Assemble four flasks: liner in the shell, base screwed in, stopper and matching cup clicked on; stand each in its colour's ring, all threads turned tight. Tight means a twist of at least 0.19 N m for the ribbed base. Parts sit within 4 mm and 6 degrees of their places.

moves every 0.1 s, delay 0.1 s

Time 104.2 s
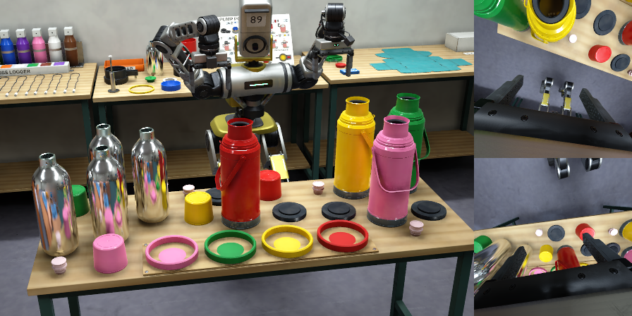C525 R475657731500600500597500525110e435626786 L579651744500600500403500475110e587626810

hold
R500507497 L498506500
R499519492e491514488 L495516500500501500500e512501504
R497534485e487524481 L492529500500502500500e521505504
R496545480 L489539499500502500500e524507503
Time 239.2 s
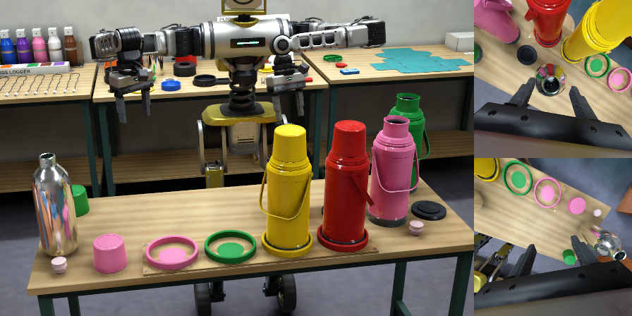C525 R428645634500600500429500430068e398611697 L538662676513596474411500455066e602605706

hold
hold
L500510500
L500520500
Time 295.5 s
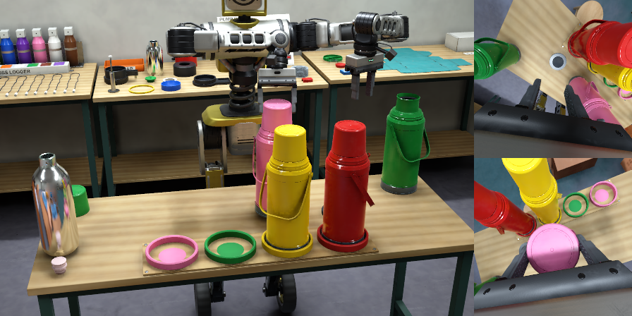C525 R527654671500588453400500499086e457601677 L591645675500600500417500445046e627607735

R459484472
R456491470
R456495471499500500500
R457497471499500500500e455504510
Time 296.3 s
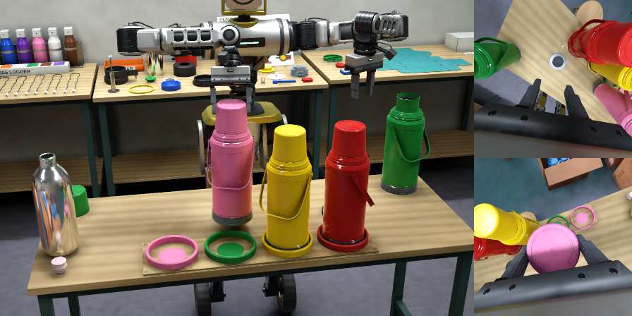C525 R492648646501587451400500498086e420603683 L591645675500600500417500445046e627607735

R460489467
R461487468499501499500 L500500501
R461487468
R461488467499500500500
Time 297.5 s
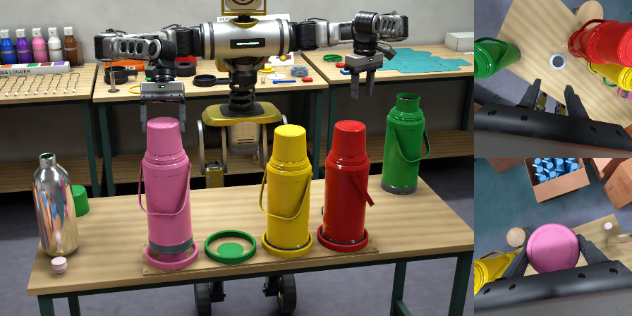C525 R450648611501586450400501499086e402609693 L591645675500600500417500445046e627607735

R501499501
hold
hold
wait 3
R501496502
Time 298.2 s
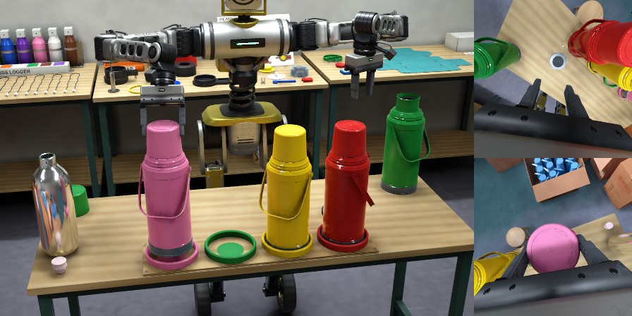C525 R450649611501586450400501499086e402610693 L591645675500600500417500445046e627607735

hold
hold
hold
R500505503
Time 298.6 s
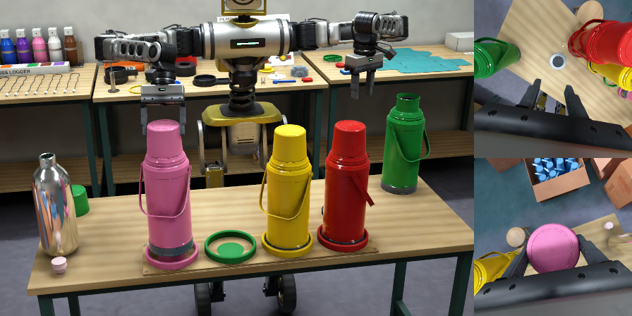C525 R450649611501586450400501499086e402610693 L591645675500600500417500445046e627607735

R500512505
R500518504
R499518502
R500514501
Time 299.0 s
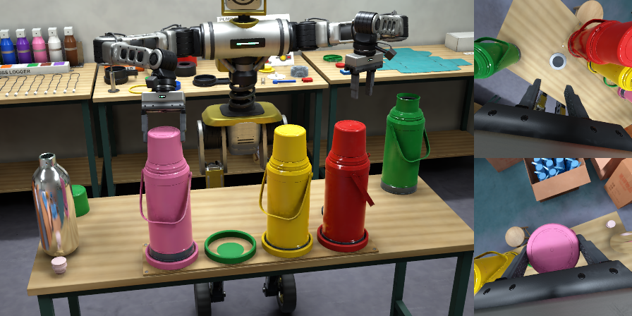C525 R450655612501586450400501499086e401612694 L591645675500600500417500445046e627607735

R500509501
R500503501
R500502501
R500502501
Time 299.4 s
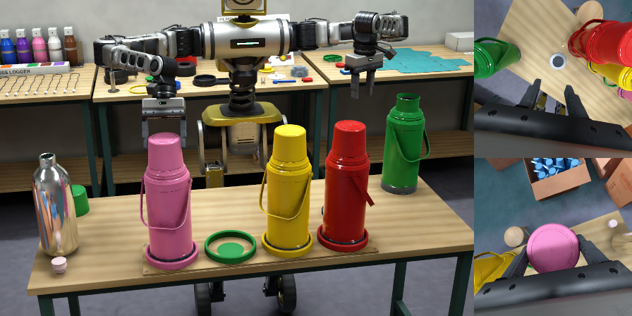C525 R450658612501586449400501499086e401614694 L591645675500600500417500445046e627607735

hold
hold
R500502501500500500521
R500501500
hold
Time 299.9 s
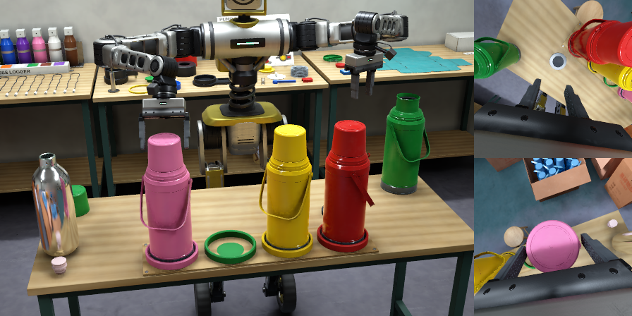C525 R450659612501586449400501499107e401614694 L591645675500600500417500445046e627607735

R500499500
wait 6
R499501499
hold
hold
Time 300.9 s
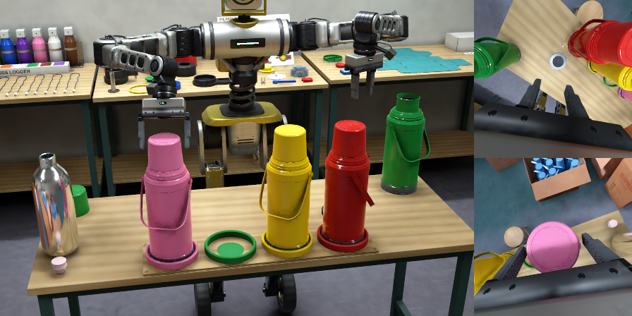C525 R450659612501586449400501499107e401614694 L591645675500600500417500445046e627607735

hold
R500488501 L512500502
R499476501500500501500 L525500504
R495469501499499501500 L539500506
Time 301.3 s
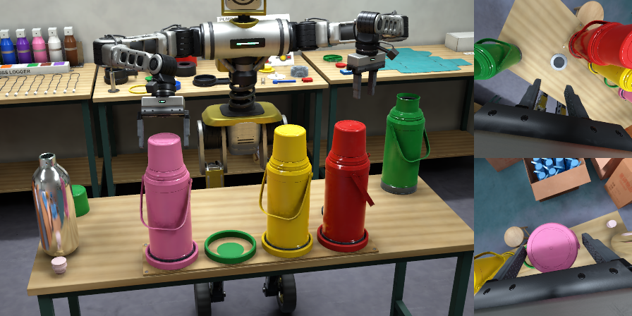C525 R449656612501586449400501499107e401613694 L594645675500600500417500445046e627607736

R489470501499498500495 L548500507
R475479503497496500500 L552500508
R464488504495493500492 L552500508
R454495506494491499494e471506532 L552500508
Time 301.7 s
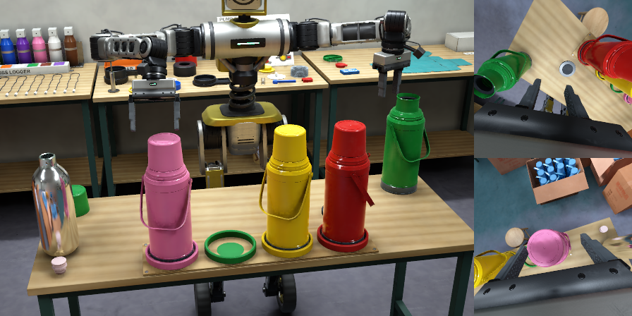C525 R442645613503584447400500494099e398611697 L615645678500600500417500445046e631610745

R449500506494490499492e471506537 L549500507
R447503507493490499500 L539500506
R447505507493490499494 L527500504
R447508506494490499500 L514499502
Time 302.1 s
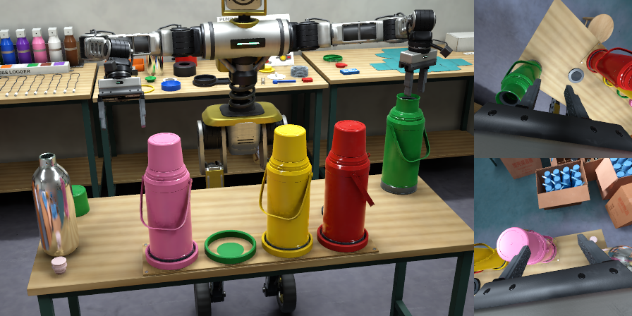C525 R420645616512579440402500480085e386614712 L633645681499600500417500445046e632612750

R448510506494489498495
R449513506493489498500
R449515506493490498495
R450516506493490498500
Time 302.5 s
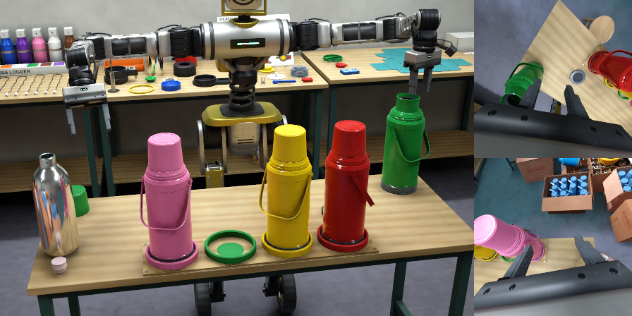C525 R398650618525572435406500465075e380618724 L636645682500600500417500445046e632612750

R451517506494489498494
R452517507494489498500
R455517506494490497500
R464513504495493498500
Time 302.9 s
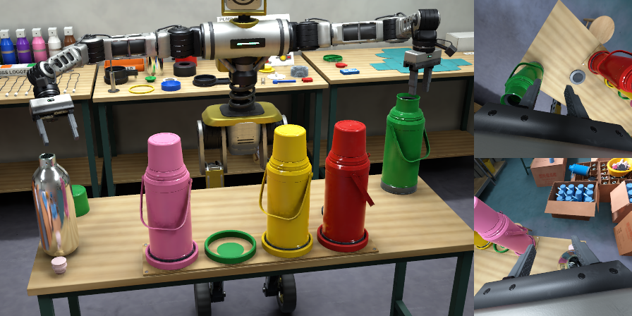C525 R377657621537565434413500451069e379620727 L636645682500600500417500445046e632612750

R476509503497495499500
R488504502
hold
hold
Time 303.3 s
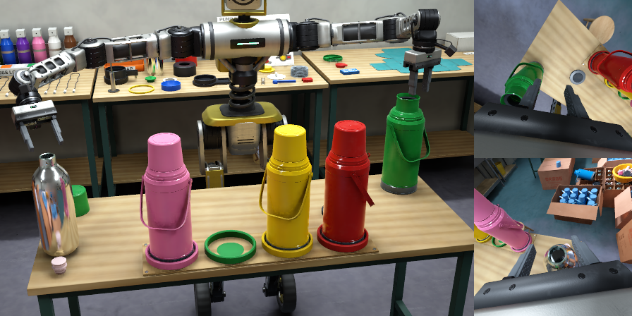C525 R368660623543562434416500446069e381622721 L636645682500600500417500445046e632612750

hold
R499511499
R499521499
R500525500
R500521500
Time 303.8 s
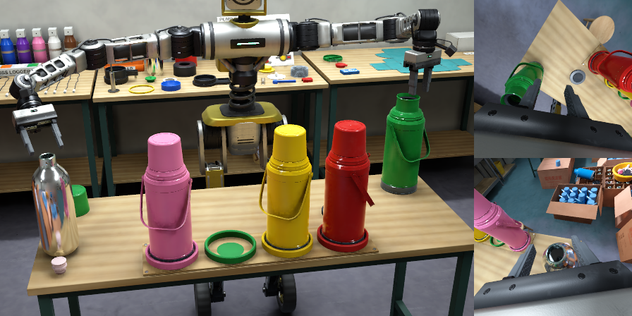C525 R368665622542562434416500446069e382623720 L636645682500600500417500445046e632612750

R500515500
R500509500500500500460
R500505500500500500460
R500503500500500500460
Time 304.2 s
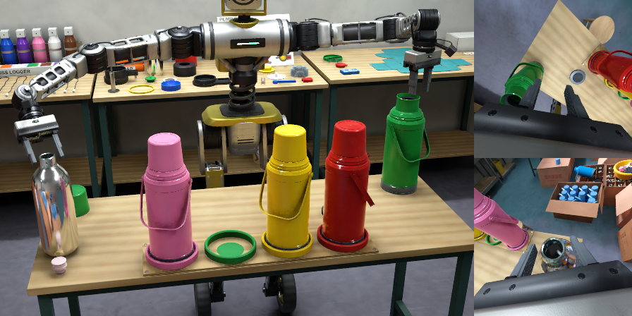C525 R368671622542562434416500446048e382625719 L636645682500600500417500445046e632612750

R500502500500500500490
R500502500500500500490
R500502500500500500490
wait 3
R504491501
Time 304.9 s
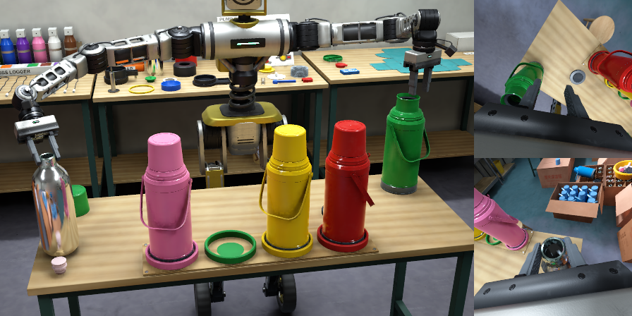C525 R368671622542562434416500446043e382625719 L636645682500600500417500445046e632612750

R510479503
R522469506499499499500
R535467511499497499500
R545474514499495499500
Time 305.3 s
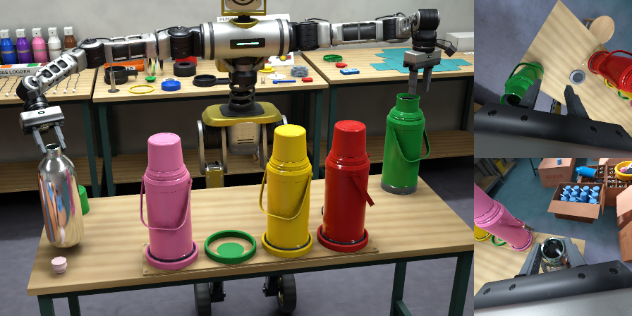C525 R375663624543562435416500445043e380622725 L635645681500600500417500445046e632612750

R551482516499494499500
R555488517499492499500
R555491518500491500500
R555494518500490500500
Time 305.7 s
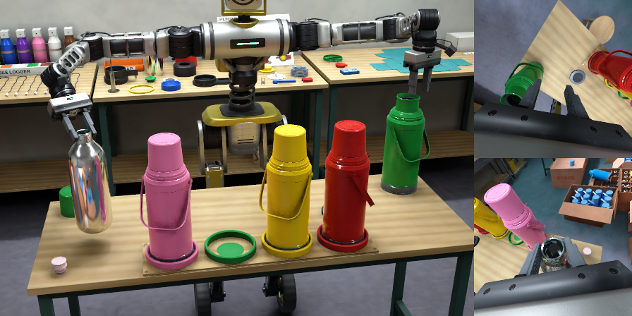C525 R396657631549562438422500438043e377620736 L636645681500600500417500445046e632612750

R555495518500490499500
R556496518500490499500
R555495517500491500500
R555496517500490500500
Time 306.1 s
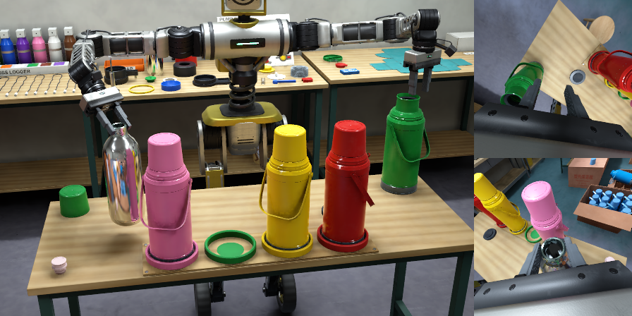C525 R420655638557562446431500427043e376619739 L636645681500600500417500445046e632612750

R555497517500490500500
R555497516500490500500
R555496515500490499500
R555496514500490499500
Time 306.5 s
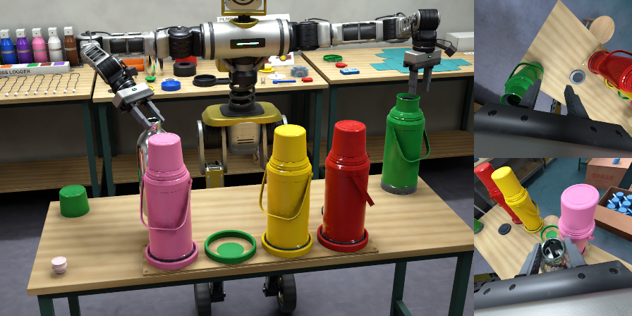C525 R444654645564562455442500418043e377619736 L636645682500600500417500445046e632612750

R556497514500491500500e507500475 Le499500500
R556496513500491500500e508500471
R556496513500490499500e513499469 Le499495501
R555498513500490499500
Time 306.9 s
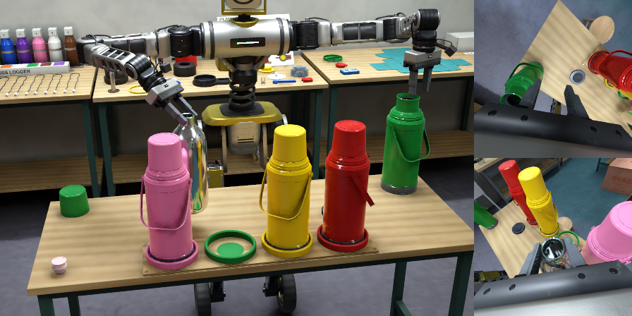C525 R468653651570562464454500411043e380620725 L636645682500600500417500445046e633612750

R555495512500490500500
R555496513500490500500
R556496513500491500500
R555496513500491500500
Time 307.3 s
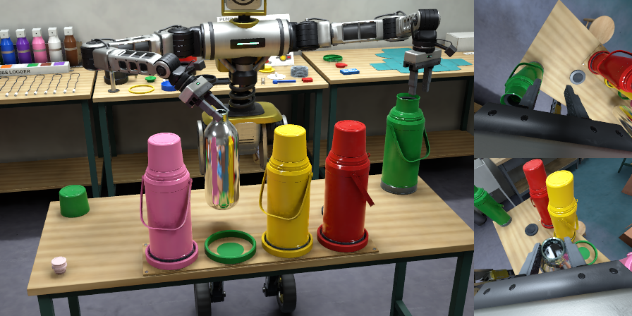C525 R492652656574562475468500405043e387620709 L636645681500600500417500445046e632611751

R555495512500491500500e534495462
R555496512500491499500e538494464
R555496512499490499500e540495467
R555496512500490500500
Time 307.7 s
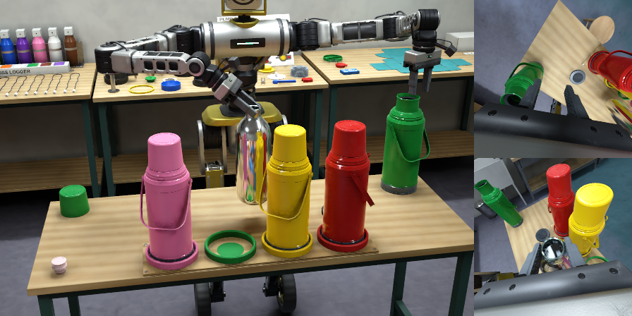C525 R516651661577562485481500402043e402618693 L636645681500600500417500445046e632611751

R555496512500491500500
R555497512500491500500 L500500500
R554497512500491500500
R554498512500491500500
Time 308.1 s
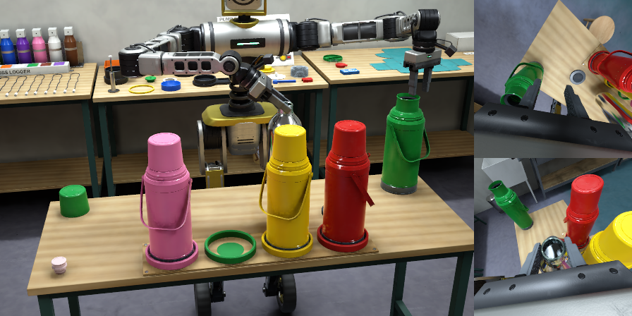C525 R540650666578562496495500400043e422618680 L636645681500600500417500445046e632611751

R555499512500491499500e552500489
R555501512500491499500
R554503511499492500500
R551510510499494500500
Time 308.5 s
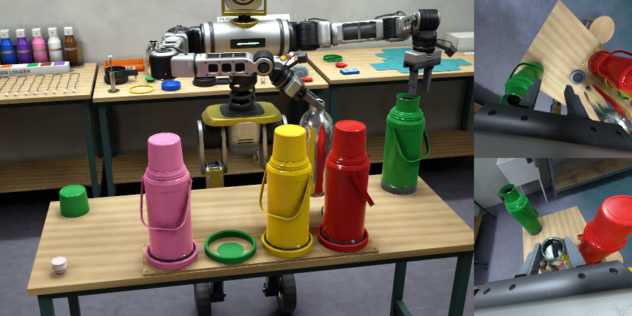C525 R563651671578562507509500400043e446619675 L636645681500600500417500445046e632611751

R547515509500496499500
R534521507501497500500
R520522504
R508519500500499500500
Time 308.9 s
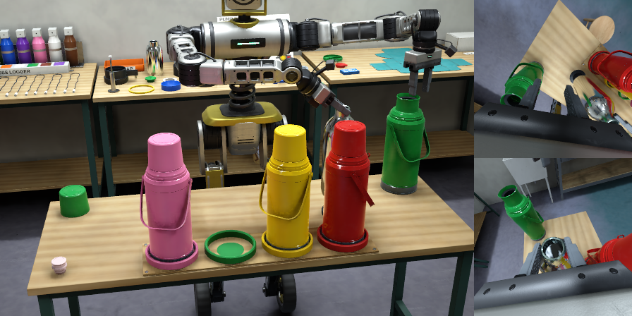C525 R581658675578562512515500401043e466624677 L636645681500600500417500445046e632611751

R503512499
R500506500
hold
hold
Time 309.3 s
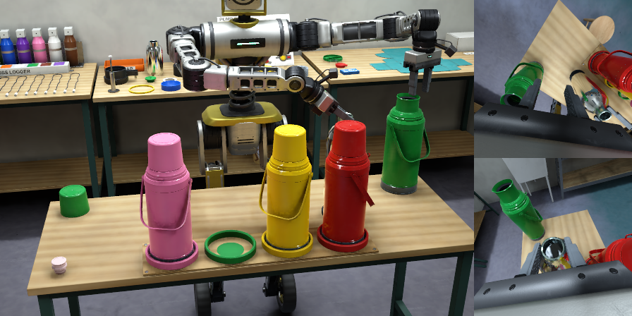C525 R583663675578562513516500401043e469628678 L636645681500600500417500445046e632611751

hold
hold
R500500499
R500502499
R500505499
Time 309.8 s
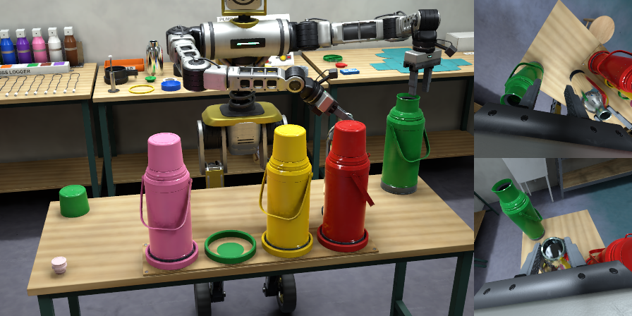C525 R583663675578562512516500401043e469628678 L636645681500600500417500445046e632611751

R500507500
R500506500
R500504500500500500525
R499502500
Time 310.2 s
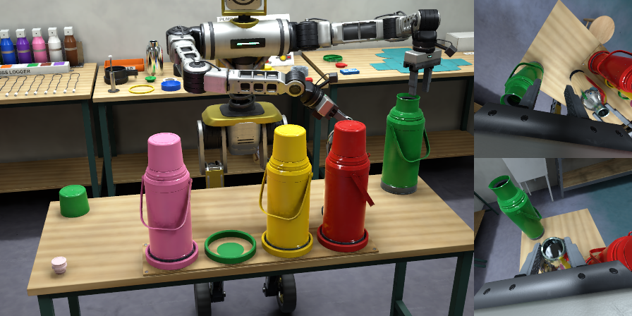C525 R583666675578562513516500401043e469629678 L636645681500600500417500445046e632611751

hold
hold
R500501500
hold
hold
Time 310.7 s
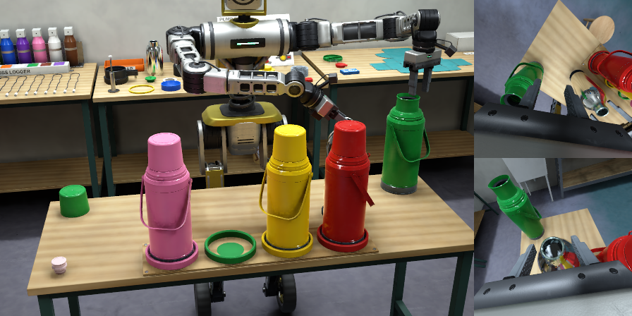C525 R583666675578562512516500401068e469630678 L636645682500600500417500445046e632611751

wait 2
R500488500 L501501508503493502505
R498476500 L501503517506484505515
R491469500500500501500 L502506527508474508500
R481468500500500503500 L502508534509467511510
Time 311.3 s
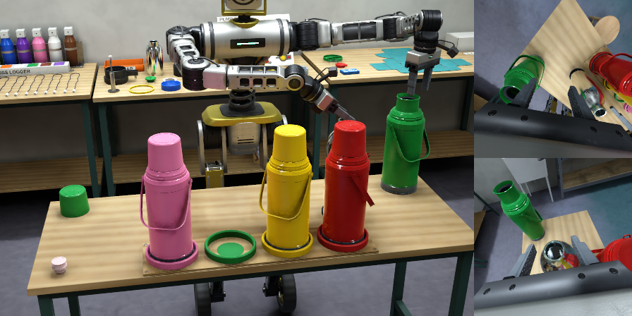C525 R582660675578562513516500401068e468627677 L636646686495600505426500432061e633611752

R467472499499500505500 L502508538509464513500
R456478499499500507500 L501508540508464514510
R449486498498500509500 L501508540506464515500
R446491498498500510500 L502508538504464516511
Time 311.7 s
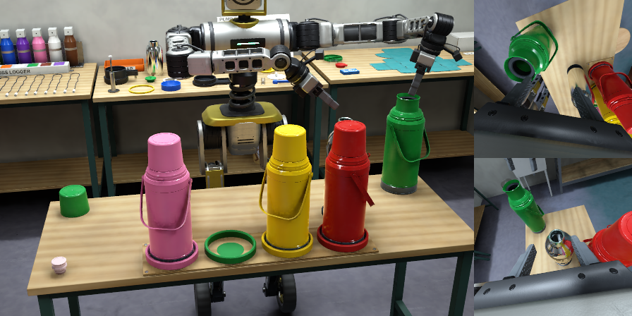C525 R567649674572568511515500401068e458618675 L637650703472595509471500404081e634616763

R445495498499500511500 L502508535501464517500
R445497498499500512500e462482505 L502507532499465516505
R445498498498500512500 L501505524498471513500
R445499498498499512500 L501503516498480509500
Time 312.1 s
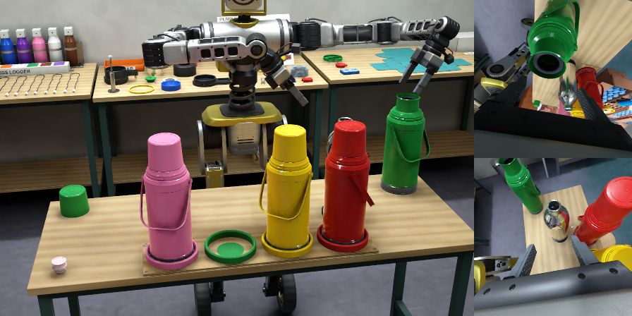C525 R544646674561579509515499401068e441610676 L638653717450586488523500403097e633622783

R444500497499499512500 L501501507499489504500
R444500497499500512500
R444500498499500511500
R444501498498500512500
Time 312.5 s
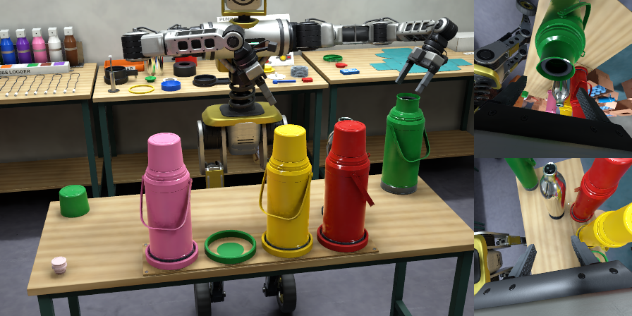C525 R520646673547588507515500401068e426606680 L638653720448583480536500407097e630624791

R444501498498500512500
R444501498499500512500e470494518
R444500497499499512500
R444500497499499512500
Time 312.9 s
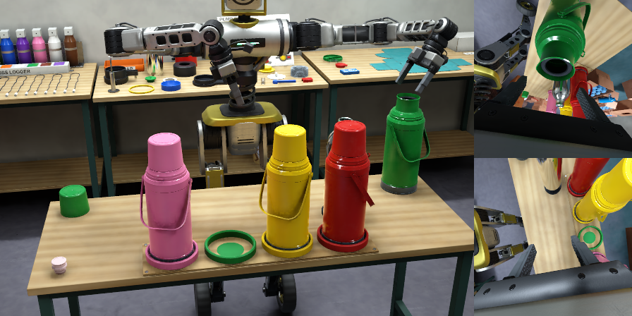C525 R497646672532595505515500401068e412604687 L638653720448583480536500407097e630624791

R445500498498500512500
R444500498498500512500
R444500498499500512500
R444500497499500511500e477503523
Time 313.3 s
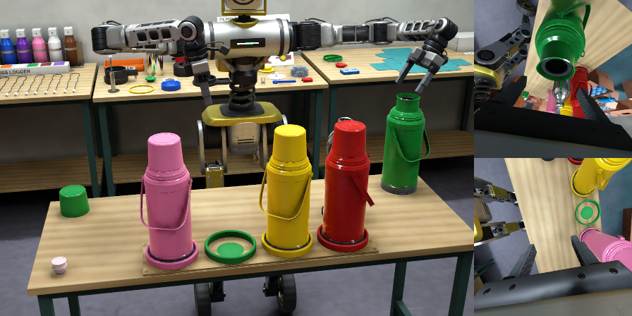C525 R473646671516599502516500401068e400605696 L638653720448583480536500407097e630623791

R446499497498500510500e478502525
R449499498499500509500
R459500499500500506500
R472500499500500504500
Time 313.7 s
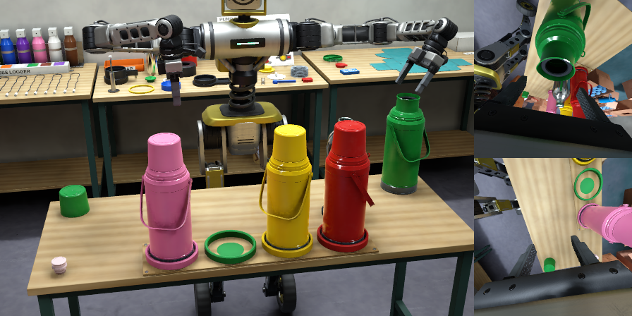C525 R451645671503600500516500401068e391606707 L638653720448583480536500407097e630624791

R486500499
hold
R500500500
hold
R500500500 L499502500
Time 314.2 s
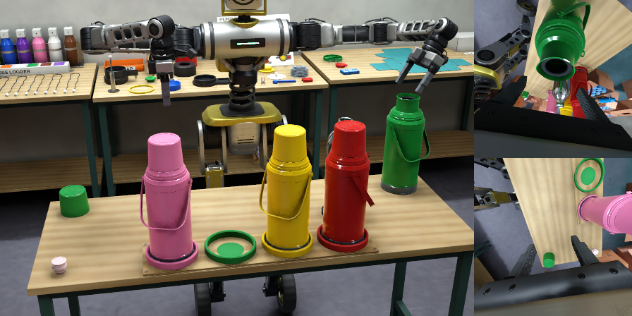C525 R445645670500600500516500401068e388608710 L638653720448583480536500407097e630624791

L499513500500500501500
L500525500
L500530501e498504504
L500528501e499505502
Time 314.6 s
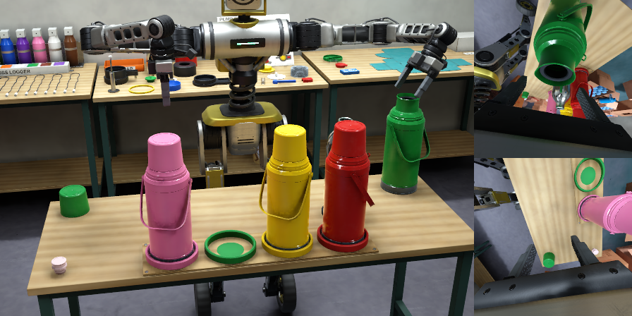C525 R445645670500600500516500401068e388608710 L638659720447582480536500407097e630624792

L500520500
L500512500500500500460
L500506500500500500460
L500503500500500500460
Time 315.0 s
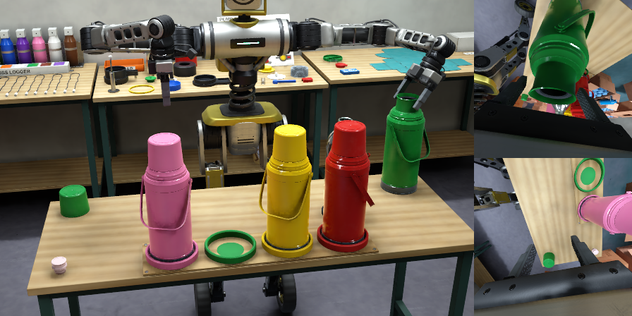C525 R445645670500600500516500401068e388608710 L637668720447582480536500407085e630625793

L500502500500500500490
L500502500500500500490
L500502500500500500490
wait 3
L499490500
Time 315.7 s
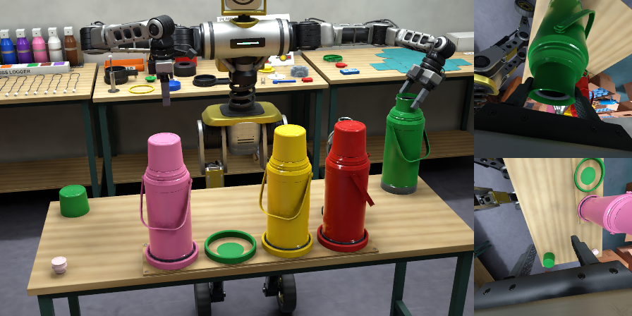C525 R445645670500600500516500401068e388608710 L637668720446582480536500407073e630625792

L498477499499498500500
L494461494499493500500
L489451491500488500500
L486448488499482500500
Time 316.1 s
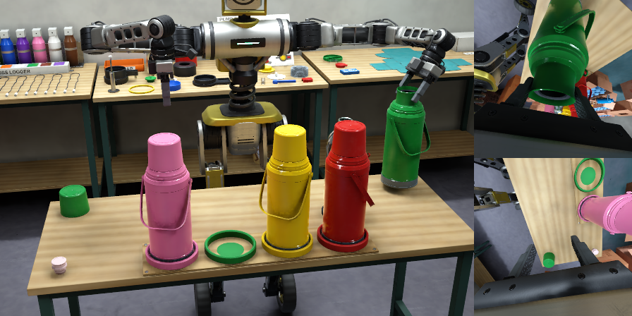C525 R445645670500600500516500401068e388608710 L636659719448582477540500408073e629624793

L484450486499478500500e498504504
L482451484499475500500e500502500
L481452482499474501500e502500495
L480453482499474501500
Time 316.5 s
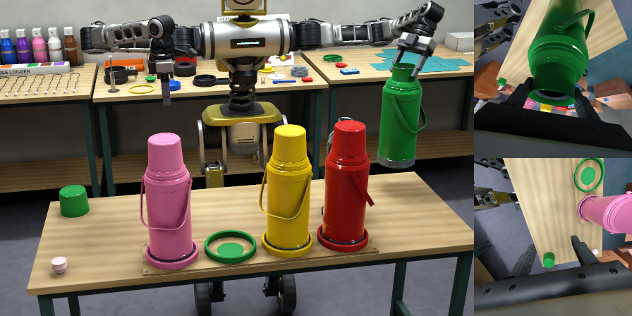C525 R445645670500600500516500401068e388608710 L630638713458582463566500425073e629625794

L480453482500474500500
L479454482500474500500
L479455481499474501500
L478455481499474501500
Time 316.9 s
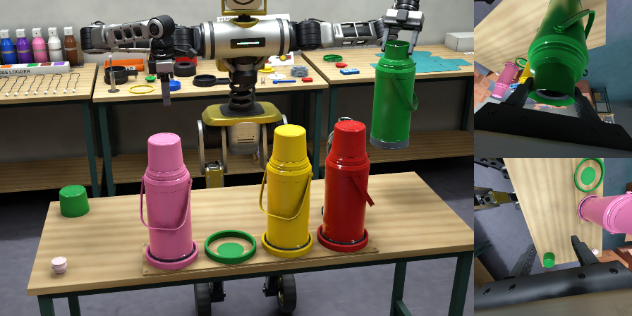C525 R445645670500600500516500401068e388608710 L621618706475583449589500455073e632621786

L478455481500474500500
L477456480499474500500
L475458479499474501500e496467447
L473461477499474501500e489458453
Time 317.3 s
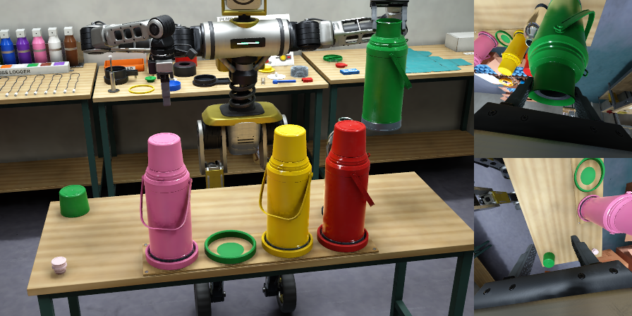C525 R445645670500600500516500401068e388608710 L612599697496582443600499492073e634611767

L470465475500474500500e482449464
L466473473500474500500e477448471
L463482472499474500500e472451473
L461493470499477500500e469456476
